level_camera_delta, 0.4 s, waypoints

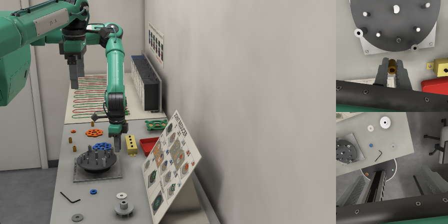R -269 333 1111, 0 100 0, 6 0 -100, 110. L -205 741 1453, 0 100 0, 11 0 99, 14. Base. Camera 843, 0 37 93, 100 -1 0

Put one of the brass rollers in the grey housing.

R500500500500500500500 L426495452500500501486 B500500500
